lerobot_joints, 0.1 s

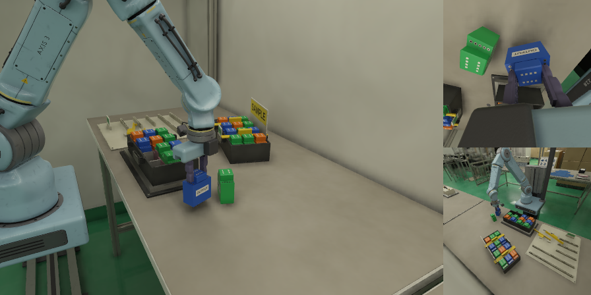R joints 36 30 22 120 -30 39 59, 465 -141 87, 0 0 -100, -93 -36 0, 35. Torso joints 530. Base. Camera 167 -788 441, 45 81 -38, 88 -48 1
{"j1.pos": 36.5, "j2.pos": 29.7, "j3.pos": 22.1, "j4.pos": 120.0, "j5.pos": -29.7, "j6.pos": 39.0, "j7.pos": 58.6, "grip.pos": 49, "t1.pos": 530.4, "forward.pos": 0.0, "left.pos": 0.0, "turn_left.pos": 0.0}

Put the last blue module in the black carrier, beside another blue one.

{"j1.pos": 38.4, "j2.pos": 24.9, "j3.pos": 24.6, "j4.pos": 117.8, "j5.pos": -28.0, "j6.pos": 46.8, "j7.pos": 52.6, "grip.pos": 38, "t1.pos": 530.5, "forward.pos": 0.0, "left.pos": -0.1, "turn_left.pos": 0.0}
